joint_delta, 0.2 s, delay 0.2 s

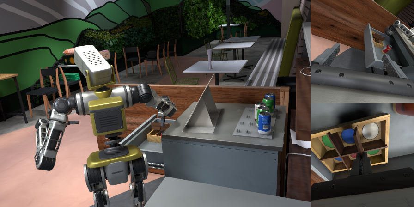R joints 36 39 -20 57 51 -84 -58, 511 -426 119, 11 13 -98, -77 63 0, 4. L joints -26 24 32 135 92 -70 145, 336 230 321, 60 -73 -33, -69 -68 25, 110. Torso joints 369. Base. Camera -1455 43 950, 93 -20 -31, -24 -96 -10

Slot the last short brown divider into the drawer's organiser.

R513486479477473504510496 B500500500
